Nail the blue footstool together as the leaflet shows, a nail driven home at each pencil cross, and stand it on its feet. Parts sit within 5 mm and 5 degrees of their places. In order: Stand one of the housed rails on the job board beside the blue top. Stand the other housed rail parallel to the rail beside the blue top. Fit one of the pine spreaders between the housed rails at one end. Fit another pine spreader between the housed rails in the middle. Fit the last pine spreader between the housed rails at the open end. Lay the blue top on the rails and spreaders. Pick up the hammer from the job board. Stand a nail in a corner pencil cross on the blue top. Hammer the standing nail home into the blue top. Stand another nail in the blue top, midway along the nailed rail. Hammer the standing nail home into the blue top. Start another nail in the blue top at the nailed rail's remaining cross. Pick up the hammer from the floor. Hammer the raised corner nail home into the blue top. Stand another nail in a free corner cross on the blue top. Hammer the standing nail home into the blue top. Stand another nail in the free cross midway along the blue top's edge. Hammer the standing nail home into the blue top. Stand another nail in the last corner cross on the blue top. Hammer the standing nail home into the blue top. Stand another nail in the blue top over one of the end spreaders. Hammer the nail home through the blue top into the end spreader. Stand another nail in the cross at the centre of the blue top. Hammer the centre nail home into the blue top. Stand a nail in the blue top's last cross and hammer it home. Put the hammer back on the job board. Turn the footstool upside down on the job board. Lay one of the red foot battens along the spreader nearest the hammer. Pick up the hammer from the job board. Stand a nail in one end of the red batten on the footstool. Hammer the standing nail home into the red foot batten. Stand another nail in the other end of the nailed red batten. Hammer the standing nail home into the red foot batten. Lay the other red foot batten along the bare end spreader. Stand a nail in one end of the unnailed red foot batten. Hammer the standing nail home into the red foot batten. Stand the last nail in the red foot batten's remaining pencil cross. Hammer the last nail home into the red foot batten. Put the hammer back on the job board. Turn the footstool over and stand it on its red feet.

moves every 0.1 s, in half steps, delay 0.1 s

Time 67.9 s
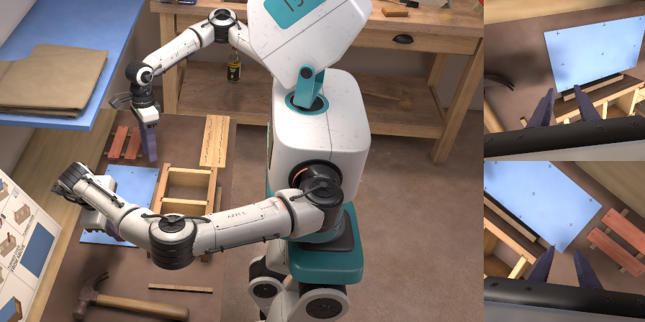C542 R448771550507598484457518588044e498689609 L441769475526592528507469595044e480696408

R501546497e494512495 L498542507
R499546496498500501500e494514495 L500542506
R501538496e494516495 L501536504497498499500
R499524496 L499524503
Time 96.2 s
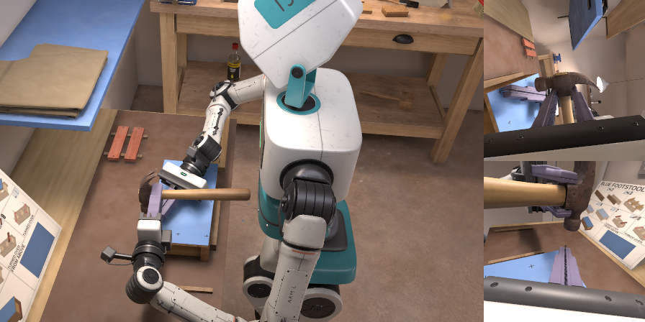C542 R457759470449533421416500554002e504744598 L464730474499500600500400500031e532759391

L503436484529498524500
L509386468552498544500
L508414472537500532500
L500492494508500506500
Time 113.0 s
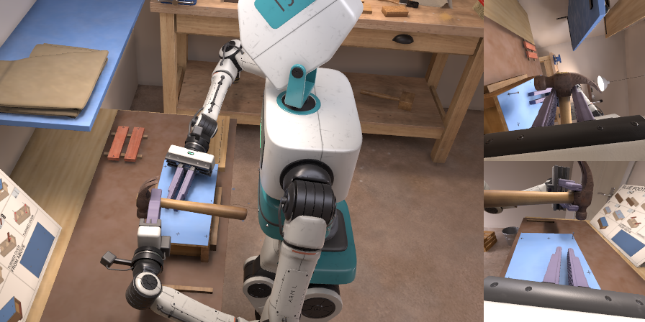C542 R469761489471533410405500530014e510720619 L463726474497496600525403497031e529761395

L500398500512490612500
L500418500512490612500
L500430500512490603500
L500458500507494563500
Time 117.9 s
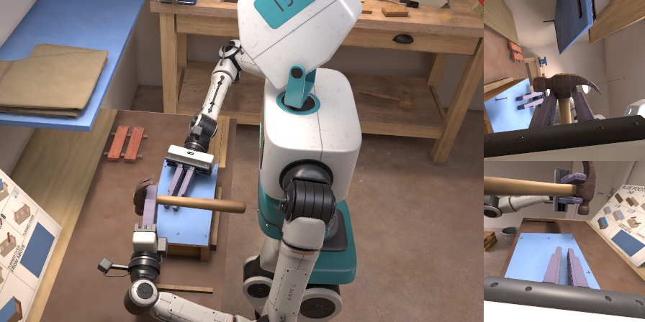C542 R469760489471533410405500530014e510720619 L461742475498493600489401493032e535763397

L507372481525498534500
L497474497504500505500e498496492
L495656518465502461500
L499540503495500491500
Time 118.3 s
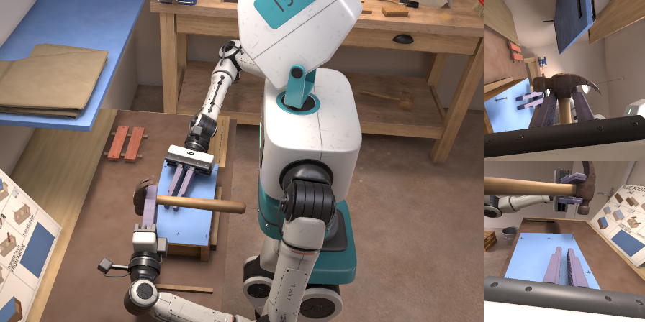C542 R469760489471533410405500530014e510720619 L461742475498493600489401493032e535763396

L507374483525498534500
L499474496504500505500
L495658518462502460500
L501540502493502490500
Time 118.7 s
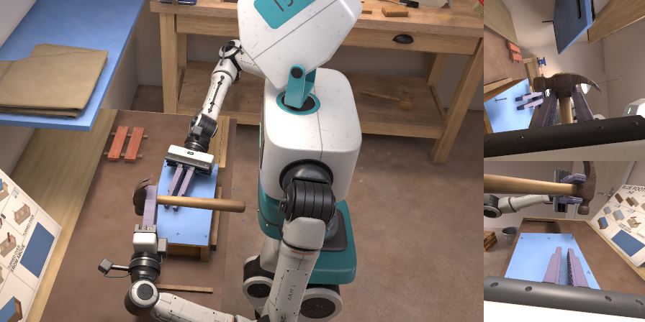C542 R469760489471533410405500530014e510720619 L461742475497492600489401492030e535763396

L507372481528500535500
L497474497506500505500
L495656518465500461500
L499540503497500490500
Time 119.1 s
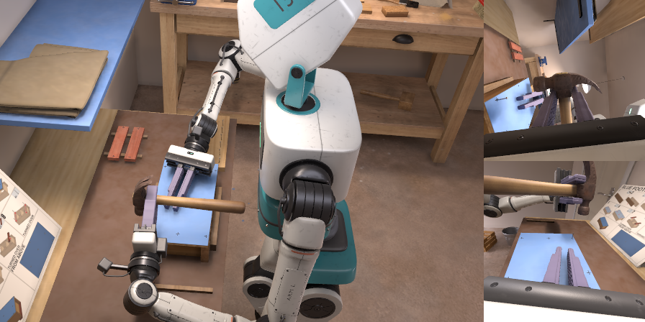C542 R469760489471533410405500530014e510720619 L461742475498493600489401493030e535763397

L507372483525498534500
L497474497504500505500e500496494
L495658518465500461500e512486473
L501540502496500489500
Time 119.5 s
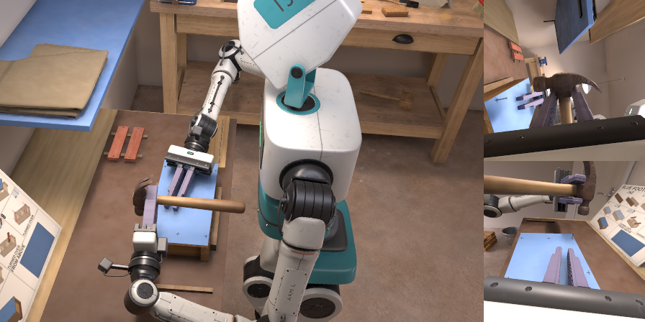C542 R469760489471533410405500530014e510720619 L461742475498493600489401493030e535763396

L507372483525500534500
L497474497504500505500
L495658518465500461500
L501540502496500489500
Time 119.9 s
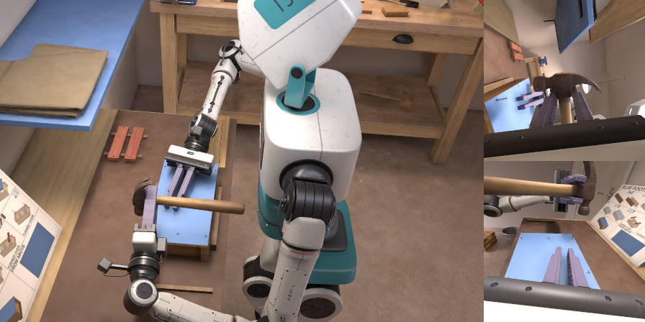C542 R469760489471533410405500530014e510720619 L461743475498493600489401493030e535763396

L507372483525500534500
L497474497504500505500
L497656518465500461500
L501540502497500490500
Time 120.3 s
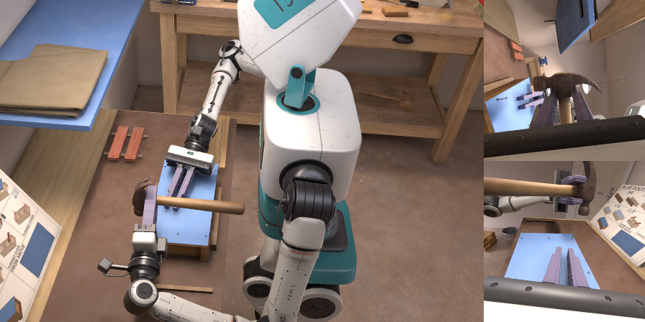C542 R469760489471533410405500530014e510720619 L461743475498494600489401493030e535763396

L509356481527500540500
L510384486509500535500
L516526503468500506500
L508566506470498493500
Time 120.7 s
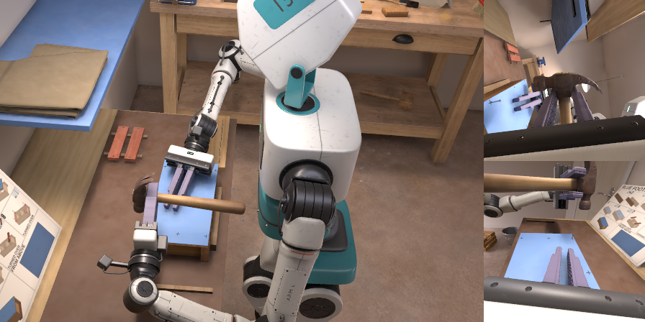C542 R469760489471533410405500530014e510720619 L463731474499491600503400491030e534761394

L501526502
hold
hold
L498444492532502500500
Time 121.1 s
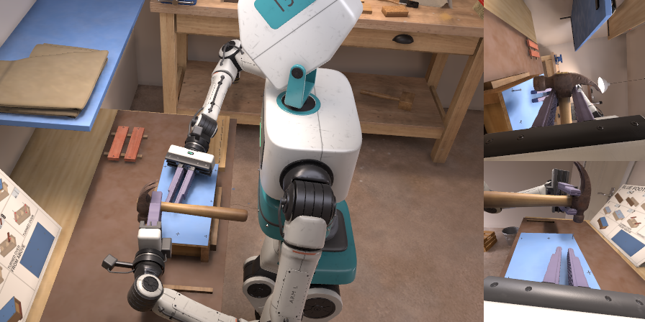C542 R469760489471533410405500530014e510720619 L463737474498500600500400500031e534761393

L496398487558504503500
L496424489543504503500
L497496499511500494500
L491640518470498464500e527488473
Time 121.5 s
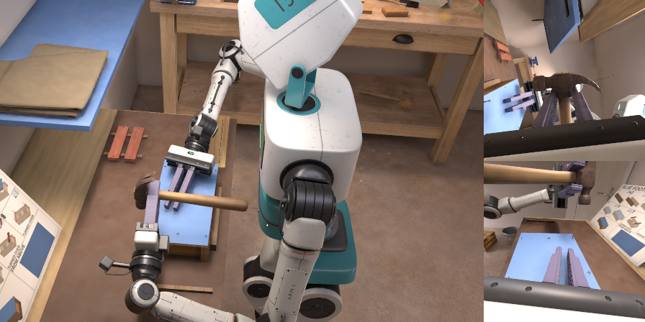C542 R469761489471533410405500530014e510720619 L463723472501473596501404473031e534765400

L488732529448500443500e528482462
L499550504492500488500
L507358481527498538500
L506334479535500539500
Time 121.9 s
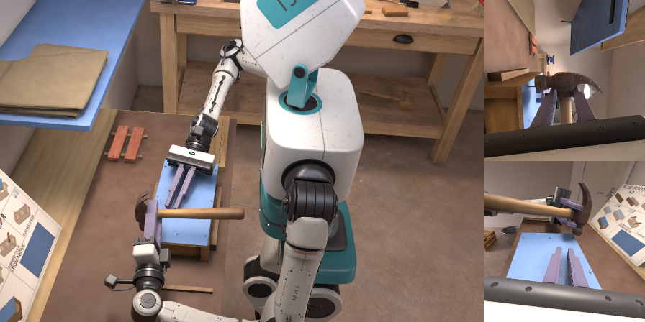C542 R469760489471533410405500530014e510720619 L462740474497483599488402483030e536765399

L506446494508502512500
L493634517470502465500
L486730528448500441500
L499548504492500488500
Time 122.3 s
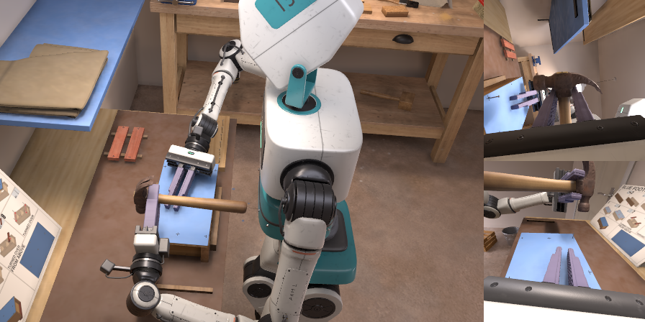C542 R469760489471533410405500530014e510720619 L461744475497488599483402488031e537764397

L509358481529498539500
L505334477538500540500
L506446494510500512500
L493632517470500465500e523488472
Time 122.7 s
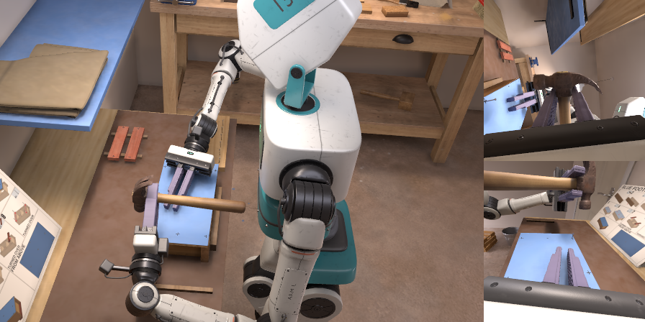C542 R469760489471533410405500530014e510720619 L463724473500473596500404473030e534765400

L488728527448500443500e526480462
L499546503490500488500e508496491
L509358481529498539500e481510521
L505332477538500540500
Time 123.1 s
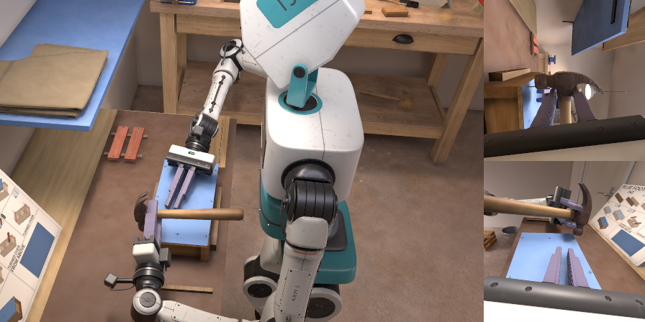C542 R470760489471533410405500530014e510720619 L462740474497485599487402484030e536765399

L506446494510502512500
L493632519470500465500
L486730528450500442500
L499546503492500488500
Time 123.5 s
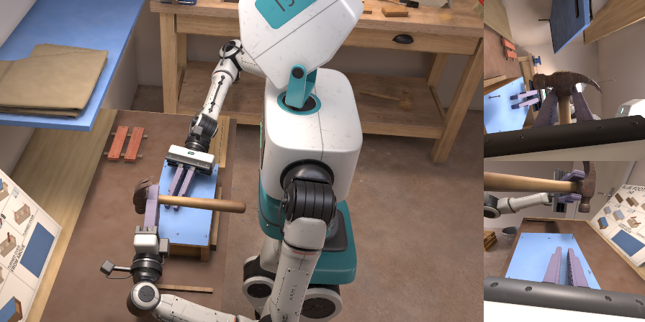C542 R469760489471533410405500530014e510720619 L461744475497488599483402488030e537764397

L509358481527498538500
L506334479536500541500
L506446494508502512500
L493632517470500465500
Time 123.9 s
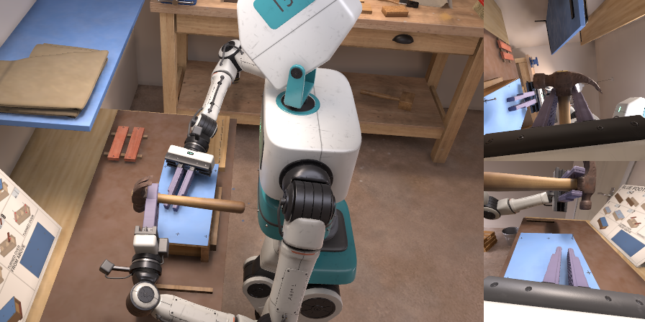C542 R469760489471533410405500530014e510720619 L463724473500473596500404473030e534765400

L487728525448500443500
L499546504493500490500e509494489
L509356481529498539500e482506516
L505332477538500540500e474510523
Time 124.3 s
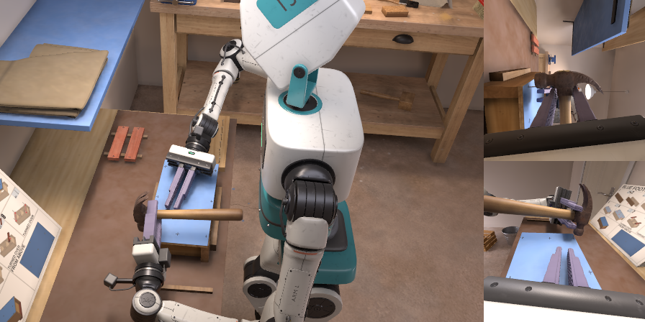C542 R469760489471533410405500530014e510720619 L462740475497484599487402484030e536765399

L506446494510502512500
L493634517470500465500
L488730527448500443500
L499546504490500488500
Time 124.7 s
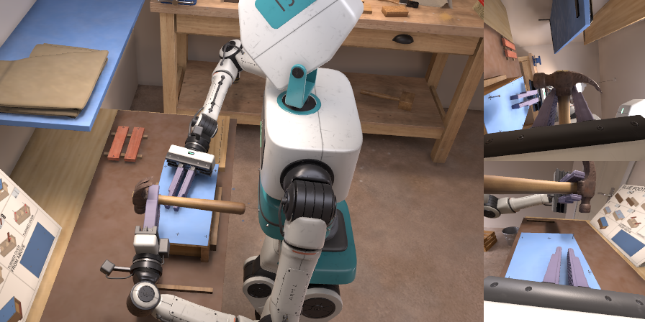C542 R469760489471533410405500530014e510720619 L461744475497488599483402488030e537763397

L509356481529498539500
L505332477538500540500
L506446494510502512500
L493632517470500465500
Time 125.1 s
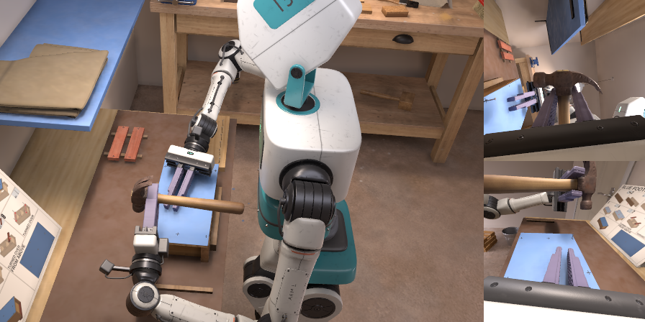C542 R469760489471533410405500530014e510720619 L463724472500473596500404473030e534765400

L486730528448500443500
L499546504493500490500
L509356481529498539500
L506332479535500539500e474508517
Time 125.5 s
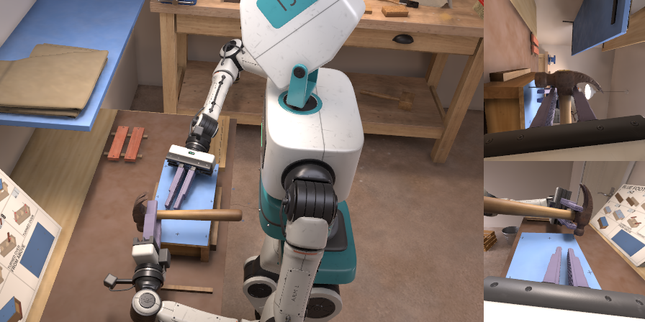C542 R469760489471533410405500530014e510720619 L462741475497484599487402484030e536765400

L506446494508500512500e488496495
L493634517470500465500e523488474
L488730527450500442500
L499544503492500488500
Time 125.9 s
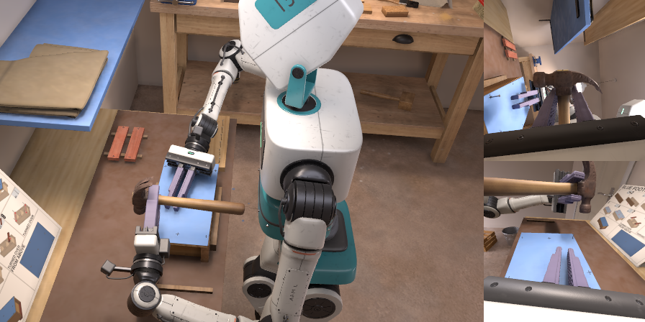C542 R469760489471533410405500530014e510720619 L461744475497488599483402488031e537763396

L509356481529498539500
L506332479538500540500
L506446494509502514500
L493632517471500467500
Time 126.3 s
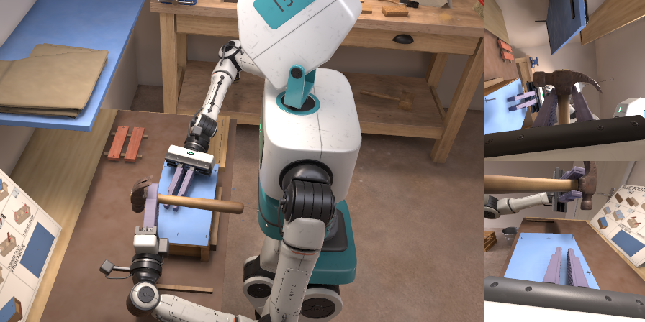C542 R469760489471533410405500530014e510720619 L463725473500473596500404473030e534765399

L485728526450500442500
L499546504492500488500
L510336478528500543500
L512368484510502543500
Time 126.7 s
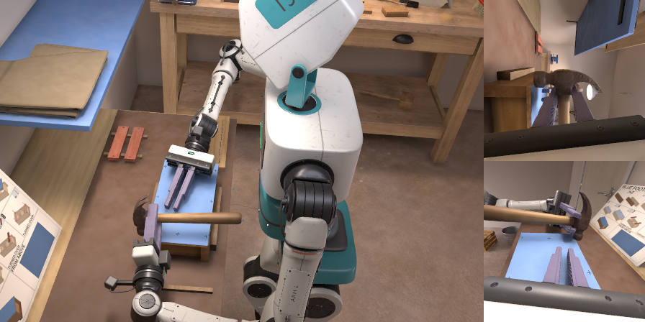C542 R469760489471533410405500530014e510720619 L462741475497486599486402485029e536764398

L511516503464500518500e489468453
L504558505467498502500
L500522500487498500500
hold
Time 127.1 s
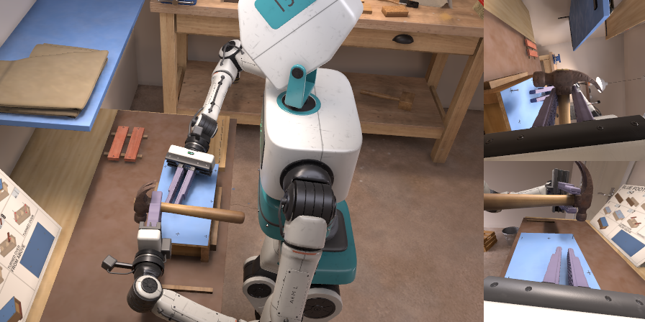C542 R469761489471533410405500530014e510720619 L463737474498499600500400499030e535760391

hold
L497460465499502549500
L495426432499502597500
L496426434498500614500
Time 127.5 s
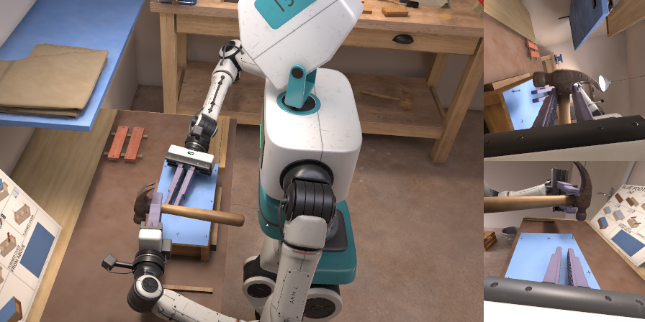C542 R469761489471533410405500530014e510720619 L463732469499500600524403501030e532759391

L497444451498500614500
L496454461498500614500
L496462468500500607500
L498476480500500567500
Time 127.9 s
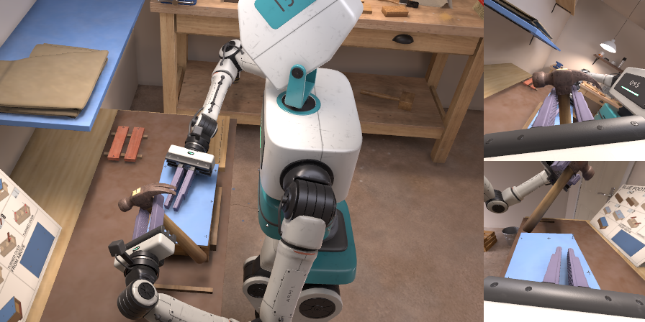C542 R469761489471533410405500530014e510720619 L462720458498501600589454502030e526760396

L498490494501500523511
hold
L500498500500500500500
hold
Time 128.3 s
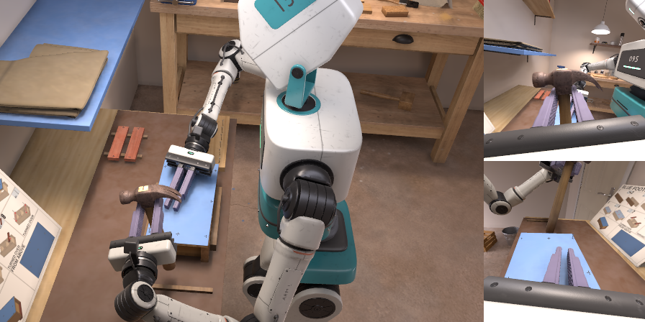C542 R469761489471533410405500530014e510720619 L462718457498500600596473502031e525761396

hold
hold
L498498501500500500460
hold
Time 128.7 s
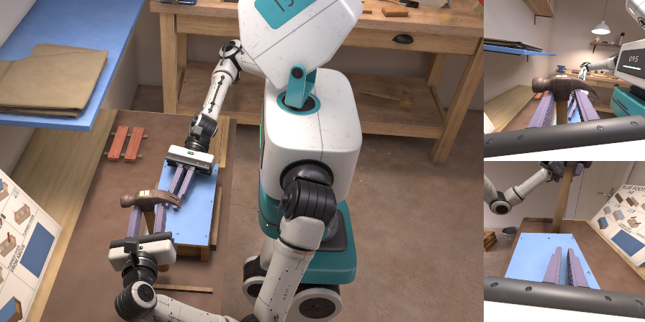C542 R469761489471533410405500530014e510720619 L462718457498501600596473502041e525760396

hold
hold
hold
hold
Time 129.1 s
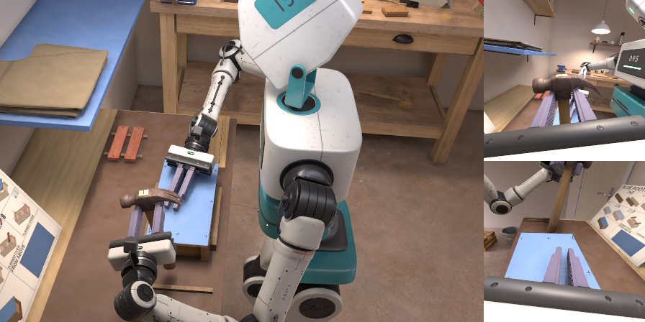C542 R469761489471533410405500530014e510720619 L462718457499501600596473501033e525760396

L501502502501498491500
L500514515502500453500
L501528529503500411500
L501538537503500390500
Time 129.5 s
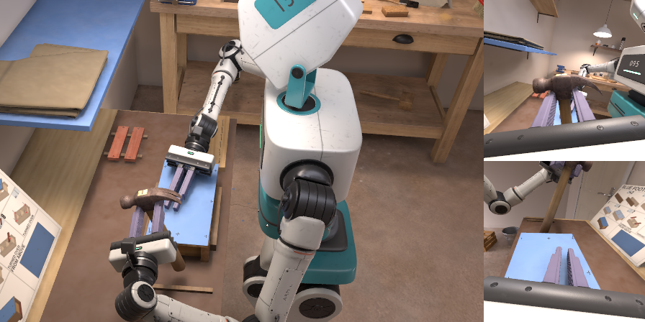C542 R469761489471533410405500530014e510720619 L462721459499500600587450501032e528760394

L503546543502500386500
L504562558502500386500
L505572568502500394500
L502548547501500437500
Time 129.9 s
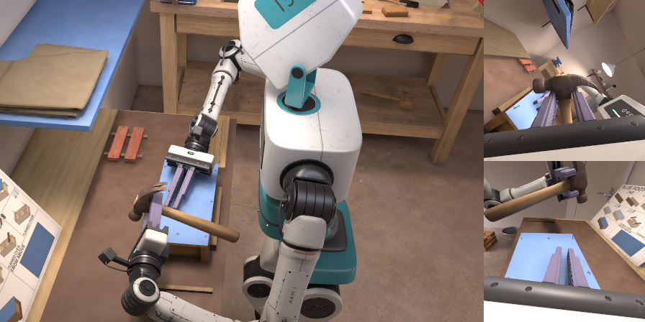C542 R469761489471533410405500530014e510720619 L463733470499500600518402500032e534760392

L501516516500500479500
hold
L499498498
hold
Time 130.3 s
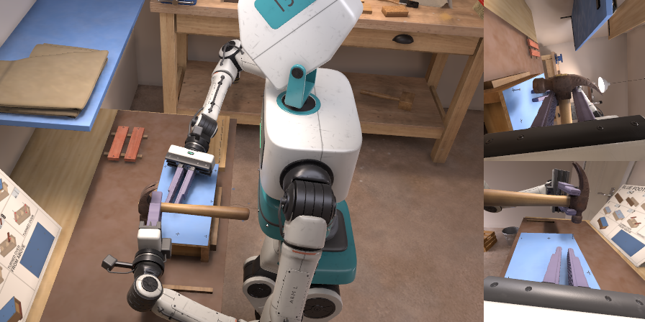C542 R469761489471533410405500530014e510720619 L463737474499500600500400500032e534760392

hold
L493444498537502505500
L487398492567502512500
L491424492549502510500
L496498501511500496500
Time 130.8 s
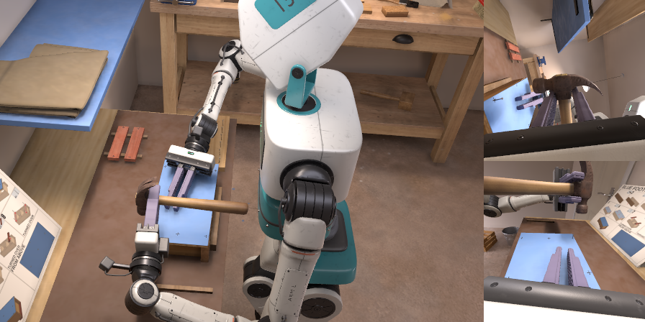C542 R469761489471533410405500530014e510720619 L462724473500471596505404471032e533766402

L490644520470500464500
L488734527448500443500
L499548504492500488500e511496488
L509356482529498537500
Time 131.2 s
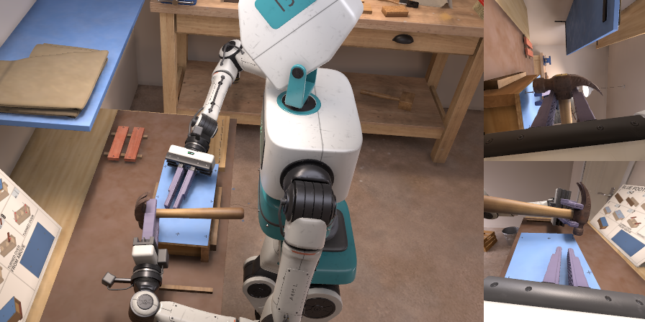C542 R470761489471533410405499531014e510720619 L460746476495485599486402484038e536765399

L508334479535500539500
L506446494508502512500
L493636517470500465500
L486732528450500442500
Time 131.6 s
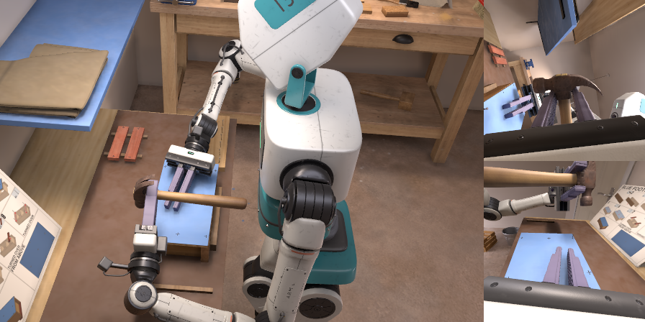C542 R469760489471533410405500530014e510720619 L461729474499473596501404473032e535765400

L499548504492500488500
L512356484529500539500
L508334479538500540500
L506444492510500512500
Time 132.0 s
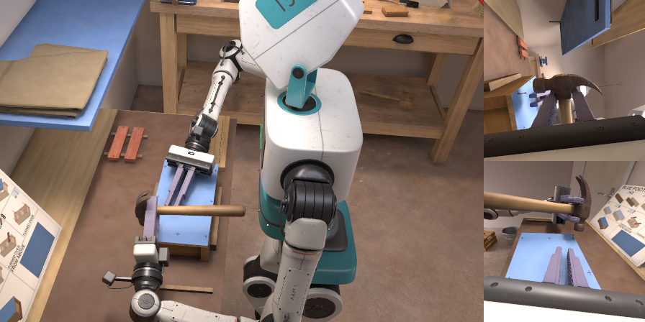C542 R469760489471533410405500530014e510720619 L461727473499470595503405470032e533766403

L495634516470500465500e524488471
L488732527448500443500e530482461
L499546504490500488500e508496491
L511356482529500539500e478508522
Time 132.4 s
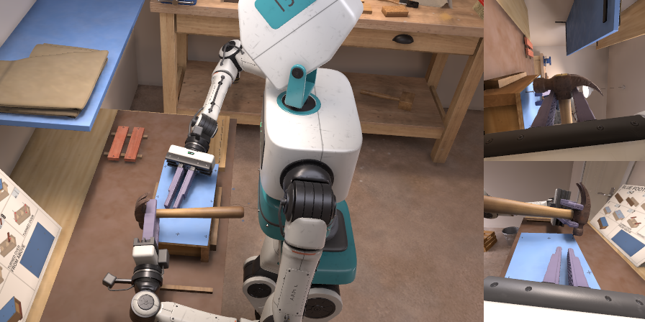C542 R470761489471533410405499531014e510720619 L460746476495486599485402485039e537765399

L508334479538500540500
L506444494510502512500
L493632517470500465500
L485732526450500442500
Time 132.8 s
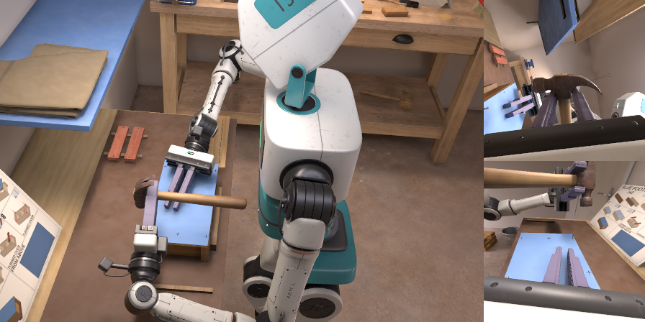C542 R469760489471533410405500530014e510720619 L461729474499473596501404473032e535765400

L499546503492500488500
L511356482529500539500
L508334479538500540500
L506444494511500513500
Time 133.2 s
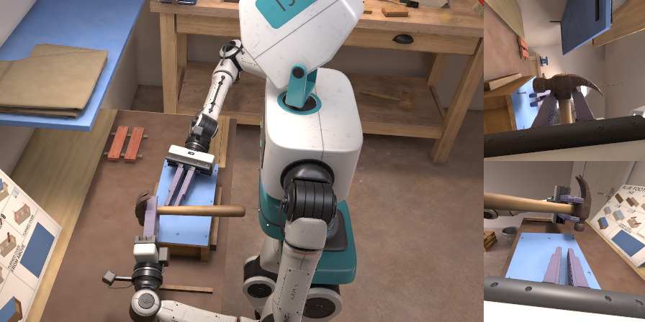C542 R469760489471533410405500530014e510720619 L461727473499471596502404471032e533766402

L493634517471500467500e525490473
L488732527450500442500e530484461
L499546504492500488500
L511354482529500537500
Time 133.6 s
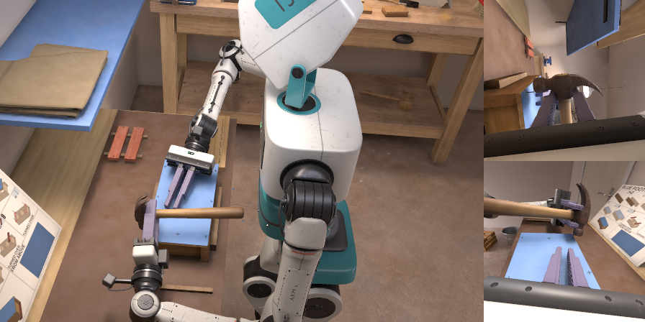C542 R470761489471533410405500531014e510720619 L460746476495486599485402485039e537765399

L508334479538500540500
L506444492511502513500
L493634517470500465500
L486730528450500442500
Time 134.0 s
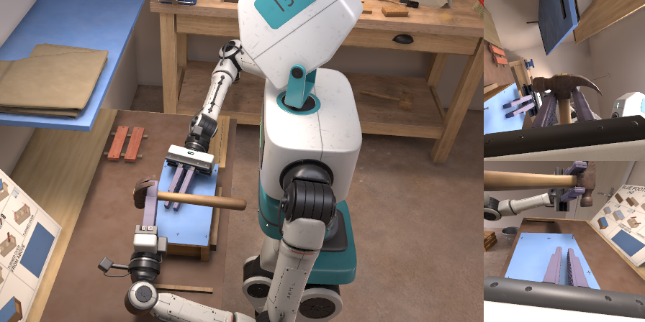C542 R469760489471533410405500530014e510720619 L461729474499473596501404473032e535765400

L499546504492500488500
L511354482529500539500
L510332478538500540500
L506444494511500513500
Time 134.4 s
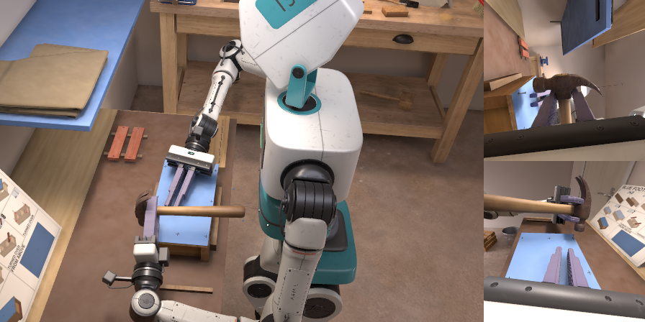C542 R469760489471533410405500530014e510720619 L461727473499471596502404471032e533766402

L493634517470500465500e523488472
L485732526450500442500e530482461
L499548503492500488500
L512356484529500539500
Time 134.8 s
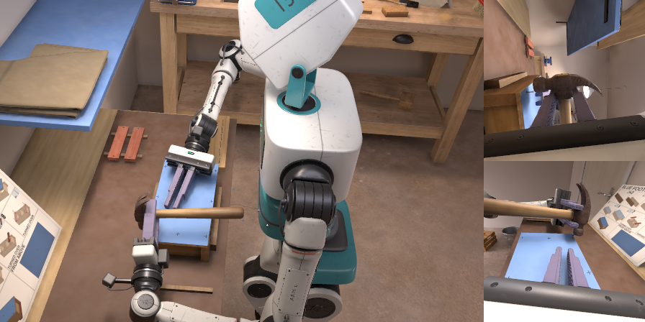C542 R470761489471533410405500531014e510720619 L460746476495485599485402485038e537764399

L508334479538502540500
L506442492510502512500
L493632517470500465500
L488732527448498443500
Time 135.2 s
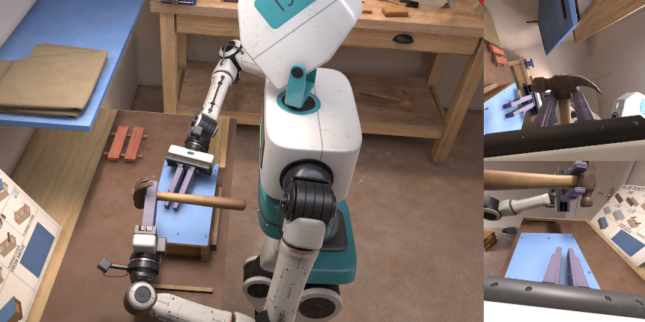C542 R469760489471533410405500530014e510720619 L461729474499473596500404473032e535765400

L499548504492500488500
L511354482529500539500
L508332479538500540500e473508521
L506444494511502513500
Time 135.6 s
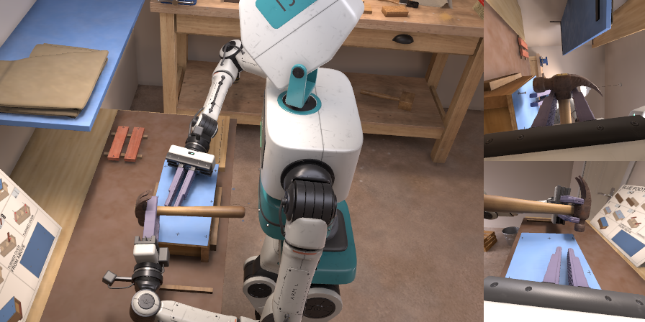C542 R469760489471533410405500530014e510720619 L461727473499471596502404471032e533766402

L493634517470500465500
L487732525448500443500
L499548503492500488500
L512362484525500538500
